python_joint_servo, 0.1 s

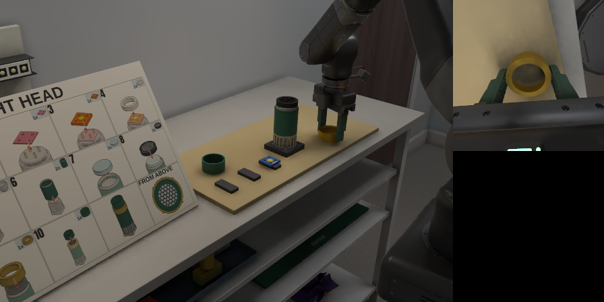R joints 28 51 83 0 46 -98, 495 -305 36, -1 1 -100, -94 34 1, 60. Torso joints 460. Base. Camera -36 760 560, 57 -69 -45, -77 -64 0
arm.servo_j([0.489, 0.896, 1.450, 0.003, 0.800, -1.711])
arm.gripper.move(0.060)
torso.move(0.460)
base.move(0.000, 0.000, 0.000)

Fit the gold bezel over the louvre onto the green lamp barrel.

arm.servo_j([0.482, 0.833, 1.446, 0.000, 0.865, -1.821])
arm.gripper.move(0.055)
